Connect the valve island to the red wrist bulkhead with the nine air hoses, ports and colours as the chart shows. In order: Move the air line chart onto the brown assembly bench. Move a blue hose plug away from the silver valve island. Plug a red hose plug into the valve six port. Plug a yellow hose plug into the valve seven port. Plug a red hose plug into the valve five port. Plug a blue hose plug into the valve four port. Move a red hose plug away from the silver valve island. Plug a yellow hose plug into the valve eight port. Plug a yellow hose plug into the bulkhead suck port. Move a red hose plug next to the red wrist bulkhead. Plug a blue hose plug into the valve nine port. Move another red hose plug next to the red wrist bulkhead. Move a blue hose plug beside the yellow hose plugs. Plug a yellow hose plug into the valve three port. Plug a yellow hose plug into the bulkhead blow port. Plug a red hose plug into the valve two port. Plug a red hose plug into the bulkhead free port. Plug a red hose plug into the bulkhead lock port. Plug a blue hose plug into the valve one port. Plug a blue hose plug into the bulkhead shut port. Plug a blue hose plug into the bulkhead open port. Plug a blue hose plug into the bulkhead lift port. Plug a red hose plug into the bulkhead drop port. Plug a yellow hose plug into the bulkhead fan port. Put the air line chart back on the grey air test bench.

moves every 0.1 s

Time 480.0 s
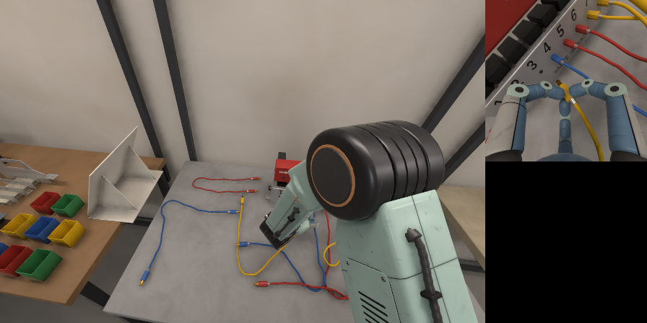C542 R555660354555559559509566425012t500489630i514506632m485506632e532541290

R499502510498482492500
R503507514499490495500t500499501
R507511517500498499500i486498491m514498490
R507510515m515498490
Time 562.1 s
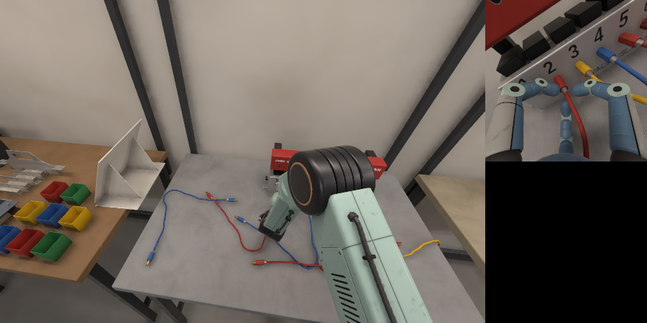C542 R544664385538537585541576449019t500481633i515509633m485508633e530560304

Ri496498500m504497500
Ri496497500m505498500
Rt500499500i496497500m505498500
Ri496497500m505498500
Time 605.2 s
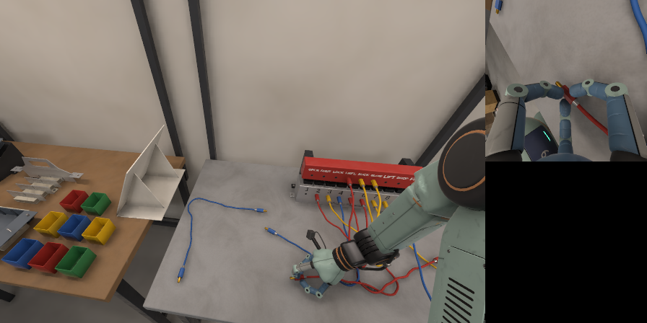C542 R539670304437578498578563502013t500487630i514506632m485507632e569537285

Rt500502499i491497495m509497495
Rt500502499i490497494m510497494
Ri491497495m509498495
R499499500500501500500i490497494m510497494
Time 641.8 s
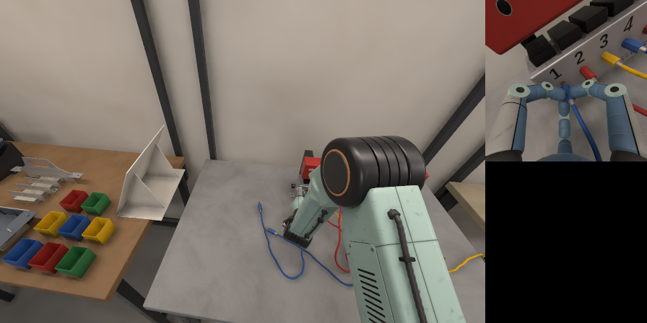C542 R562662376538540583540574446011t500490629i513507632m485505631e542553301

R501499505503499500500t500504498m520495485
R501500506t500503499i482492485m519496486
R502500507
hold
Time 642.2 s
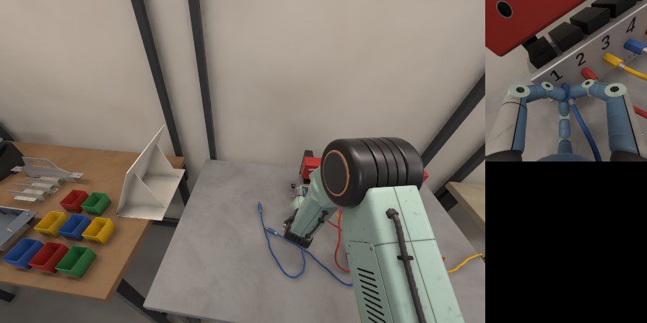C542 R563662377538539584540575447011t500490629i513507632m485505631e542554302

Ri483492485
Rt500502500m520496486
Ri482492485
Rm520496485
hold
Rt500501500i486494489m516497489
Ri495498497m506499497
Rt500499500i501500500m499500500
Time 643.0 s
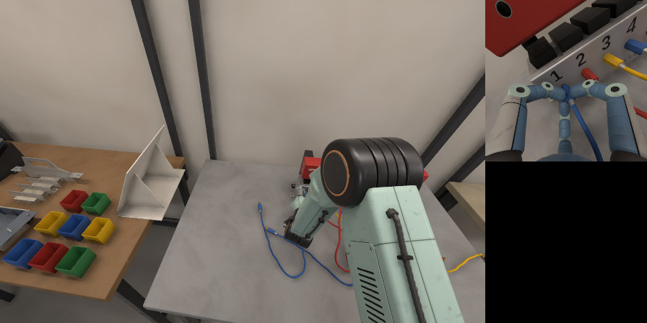C542 R563662377538539584541575447011t500490629i513507631m486505631e542554302

Rt500496500i503502500m497501500
Rt500494500i505503500m496502500
Rt500490502i507504501m494506501
Rt500491503i504503501
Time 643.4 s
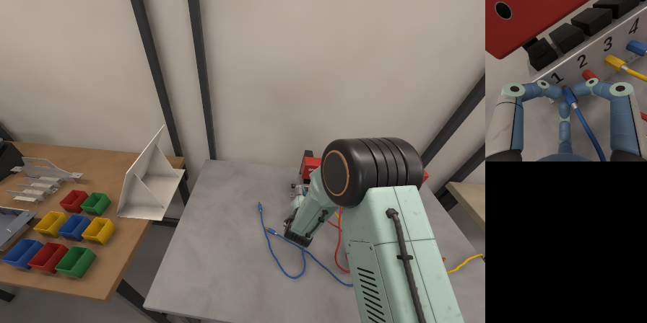C542 R563662378538539584541575447024t500482630i519510632m480509632e542554302

Rm498503501
Rt500497502m500501501
Rt500498501
Rt500498501
Rt500498501
hold
R500501499t500504501i496498500m505498499
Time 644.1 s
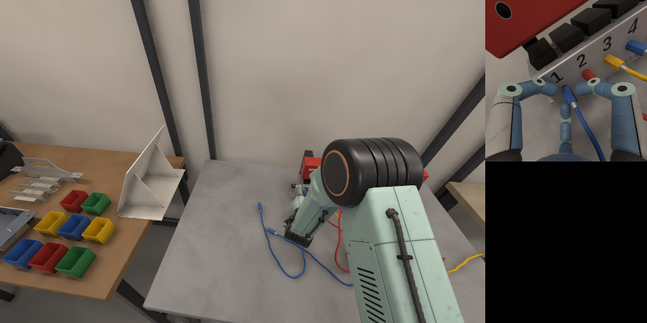C542 R563662378538538584541575447029t500478632i520511632m479511633e542554302

R499506491m505498500
R499510483i496498500m505498500
R500507487t500504500i496498500m504498500
R500503496t500504500i496498500m505498500
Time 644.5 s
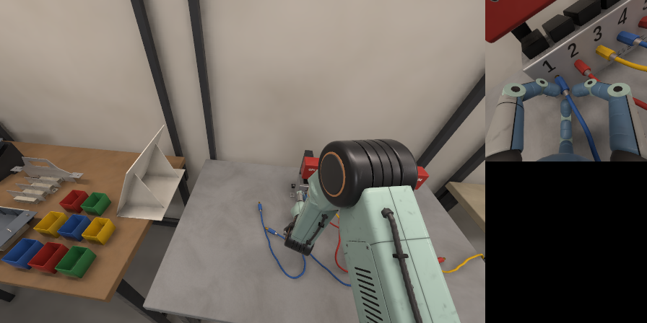C542 R563665373538539584541575447020t500482633i516509632m484509633e542556303

Rt500499500i496498500m504497500
R500500501i496497500m504497500
R501498502i496497500m504497500
R500494504i496497500m505498500
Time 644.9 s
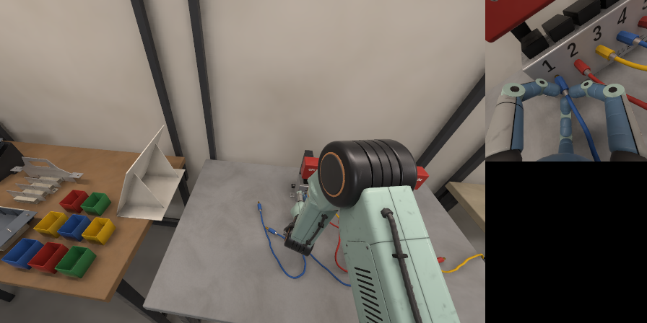C542 R563664373538539584541575447013t500481633i511506633m490506633e542555303

R500495507i501500500m505498500
R501499510t500505497i495497496m506497496
R503501511t500513492i485491488m514491487
R503502511t500518487i477487479m521487478
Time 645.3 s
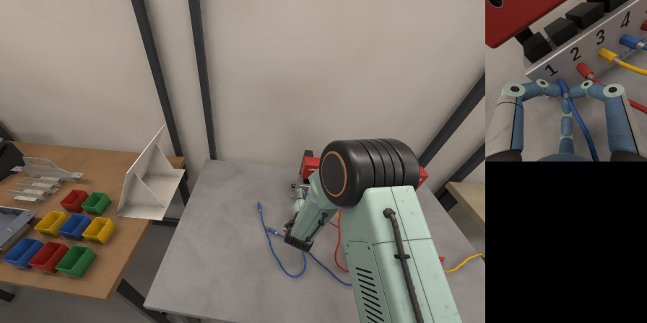C542 R563664375538539584540575447011t500483632i511507632m491507632e542555303

R501501510t500519487i475485476m523485476
R499500509
R498499509
R498497509
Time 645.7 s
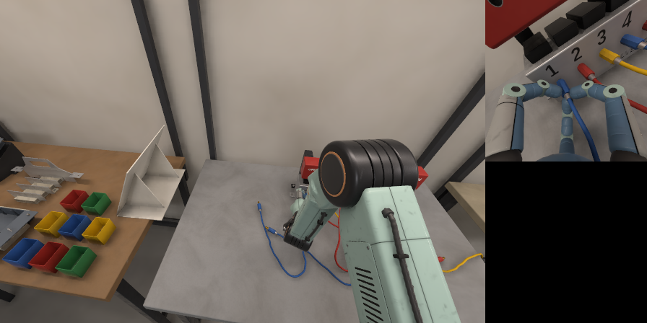C542 R563664376538539584540575447011t500484631i511509632m491508632e542555304

R499496509
R500496507
R502497507t500515490m523483475
R503499506
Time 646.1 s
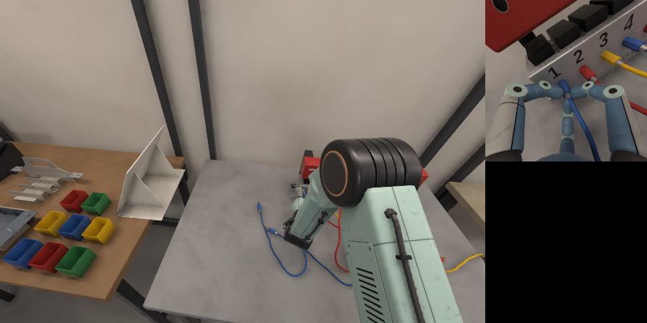C542 R563663376538539584540574447010t500487630i511509633m491509633e542554303

R504500506
R504502506t500516489i475482474m524482474
R502501506
R500501505
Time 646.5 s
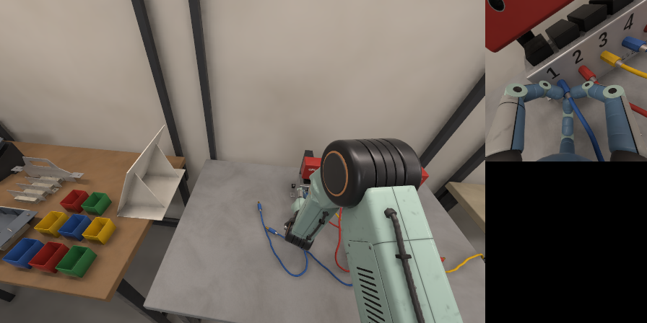C542 R563663376538539584541575447010t500487630i511509634m492509633e543555303

R499500502
R500500498
R500501496
R500501494i474483472
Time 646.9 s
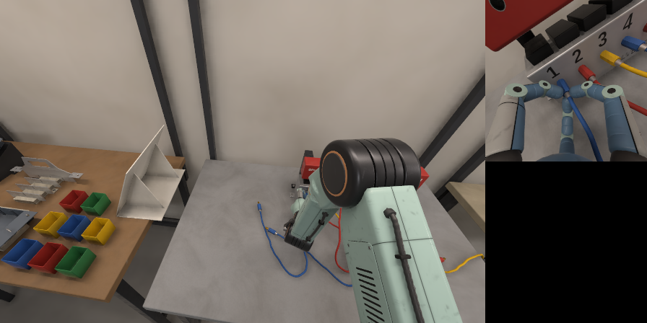C542 R563663375538538584541575448010t500486631i510508635m492508634e542555302

hold
Rt500518487i473483471m525483471
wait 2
Rt500517488i476484474m523485474
Rt500507494i488491485m511492486
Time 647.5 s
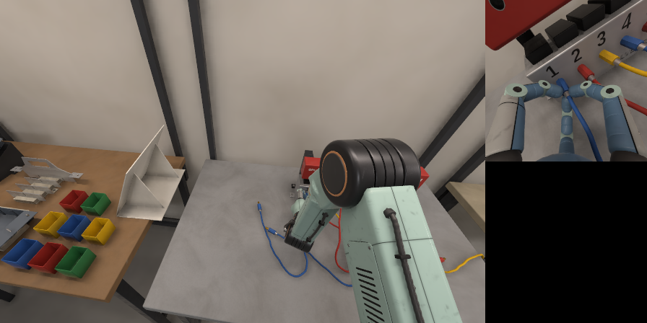C542 R563663375538538584541575448009t500486632i510507636m492507635e542555302

Rt500496499i504501495m495501495
Rt500492501i510504497m488505498
Rt500492501i511506498m487507499
Ri508505501m490505501
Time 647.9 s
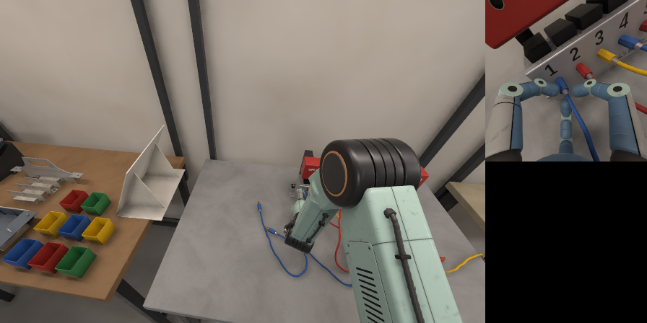C542 R563663374538539584541575447024t500479632i517510632m483510632e542555303

Rt500498501i503502501m497502501
hold
Rt500501500
hold
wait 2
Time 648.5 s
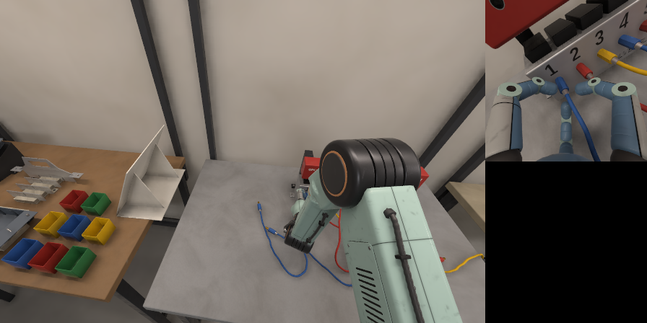C542 R563663374538539584541575447030t500477633i520512632m480512633e542555302

R499500496
R498500490
R497499482
R495498475
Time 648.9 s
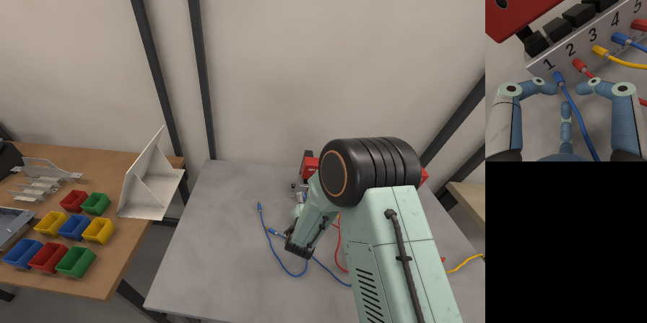C542 R561663368538539584541575447030t500477633i520512633m480512633e541554302

R491496470
R486493468
R483491473
R482489479
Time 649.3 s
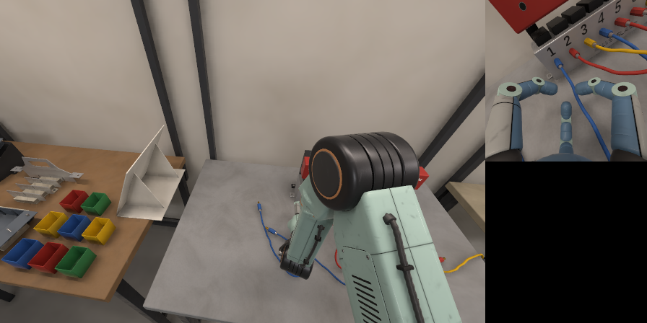C542 R556660357538539584541575447030t500477633i520512633m480512633e536550298

R487490487
hold
R499499500
hold
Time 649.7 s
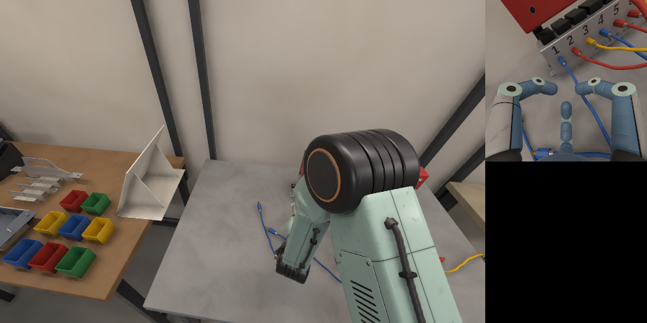C542 R552658353538539584541575447030t500477633i520512633m480512633e533547296

R500500500
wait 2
R496497500501504504500t500502499i498499499m503498499
R493494500503508510500t500504498i495497497m505497497
R490492499505512516500t500501499i498499499m502499499
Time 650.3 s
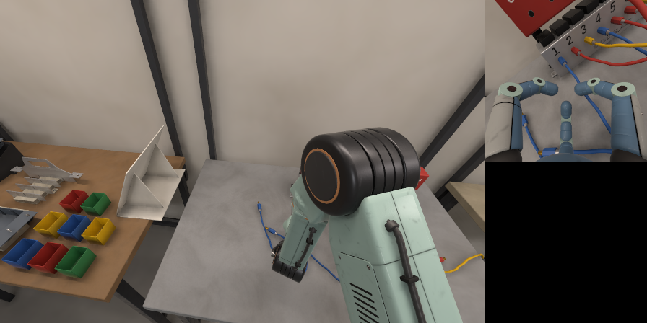C542 R551657353540539583535577447028t500478632i519511632m481511633e531546294

R488491499506516520500t500499501i501500501m499501501
R488492499507517521500i502501502
R490493500507517521500m498501501
R491493500507517521500
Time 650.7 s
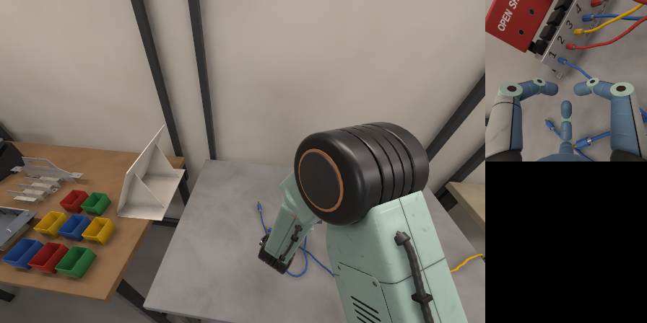C542 R547653353547544576493588453027t500478633i519511633m482511633e527541289

R492493500507518521500
R492494500507518521500
R492494500507518521500
R493494500507518521500
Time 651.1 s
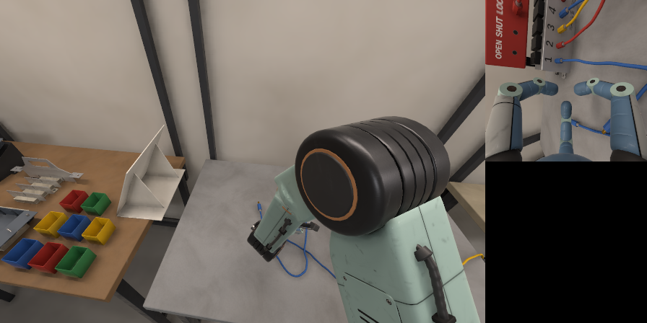C542 R543651352551552569454584471028t500478633i519511633m481511633e526537284

R494494500508518521500
R494494500508518520500
R494495501507518520500
R494495501507518520500
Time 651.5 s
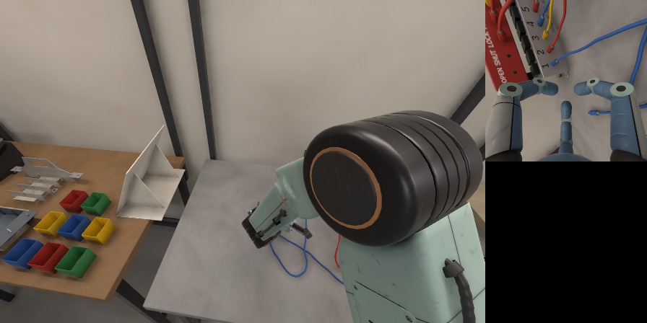C542 R540648352552560561425566498028t500478633i519511633m481511633e527533280

R495495500507519521500
R495495500507519521500
R495496500506519520500
R494496501506519520500
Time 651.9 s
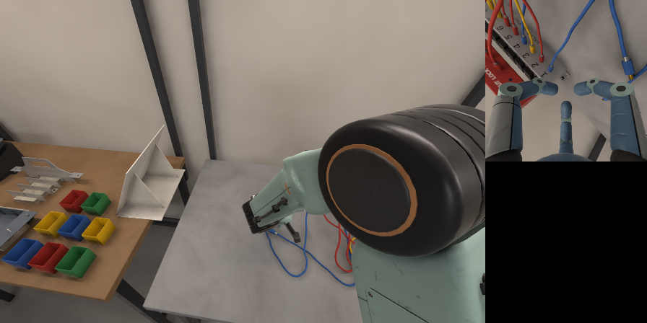C542 R538647352549568555413543525028t500478633i519511633m481511633e529530277

R495497501506519519500
R495497501506520519500
R495496501507520520500
R495497501506520520500
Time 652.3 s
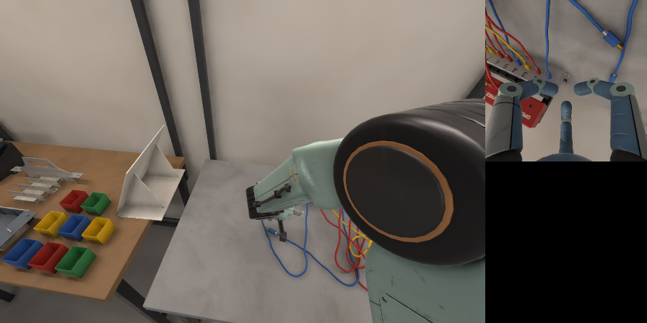C542 R535645352542577548418509557028t500478633i519511633m481511633e532528275

R495497501506520519500
R494497501505520519500
R495498501505521519500
R496499502505521519500
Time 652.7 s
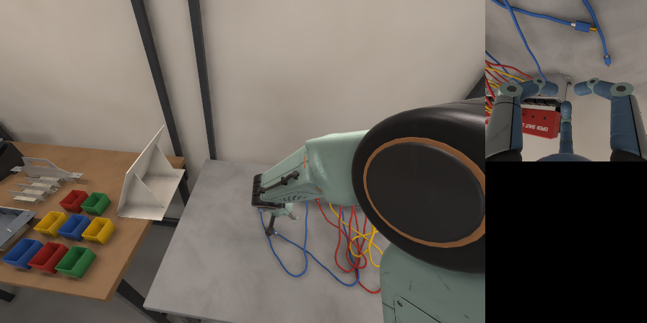C542 R533645352533584544442481579028t500478633i519511633m481511633e534526273

R495499502505520518500
R494499502504521518500
R495499501504521518500
R495500501504522519500
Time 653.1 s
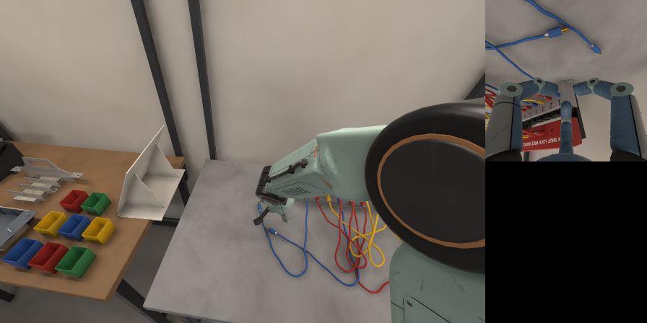C542 R530644353524588541473465590028t500478633i519511633m481511633e536526272

R495500502503521518500
R495501503503522518500
R495502502503522518500
R495502502503522518500
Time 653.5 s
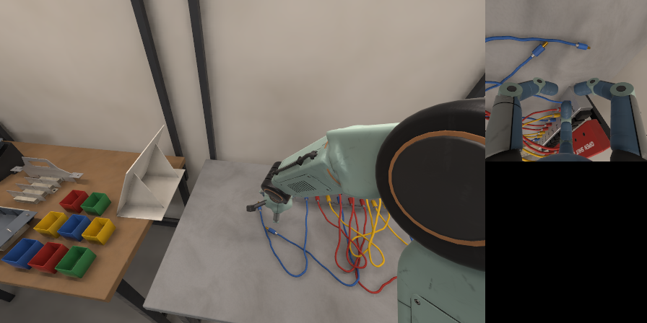C542 R528645354513591540515458590028t500478633i519511633m481511633e538525272

R496502502502522517500
R496502502502522517500
R496503502502523517500
R496503502501523517500
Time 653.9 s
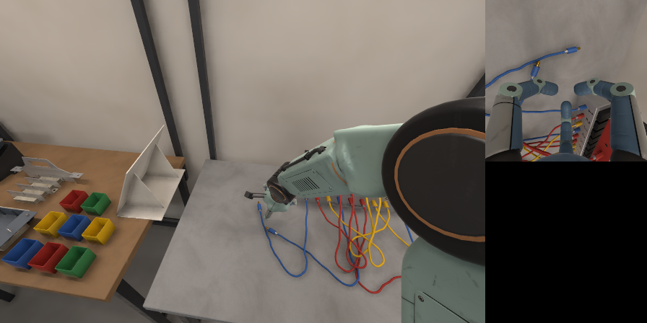C542 R525646355502591542559465573028t500478633i519511633m481511633e539525272

R496503503501523517500
R496504503501523517500
R496504503501523517500
R496504503501523516500
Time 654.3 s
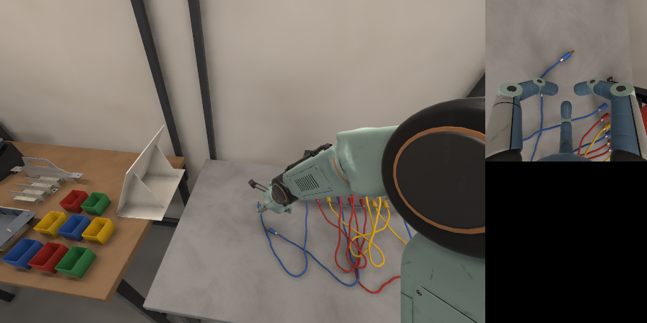C542 R523648356494590544588484545028t500478633i519511633m481511633e540526273

R496504502500523516500
R496505503500524516500
R496505503500523516500
R495505502500523516500
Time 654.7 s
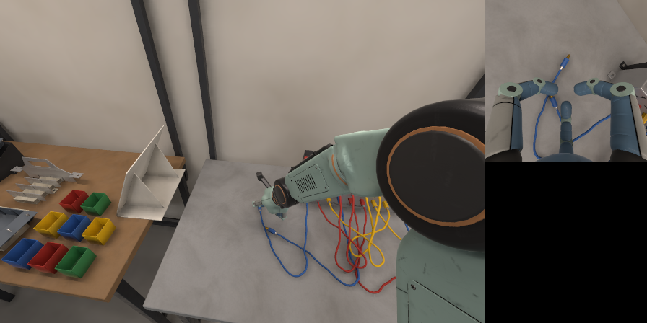C542 R521649358489587548599507511028t500478633i519511633m481511633e540527275

R495505503500523515500
R495505503500523515500
R496505503500523515500
R496506503500524515500
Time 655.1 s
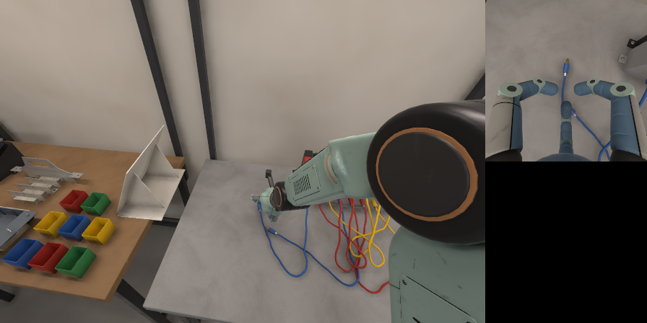C542 R519651359487585552594527480028t500478633i519511633m481511633e540529277

R495507503500524515500
R495506503500523514500
R495506504501523514500
R496508504501524514500
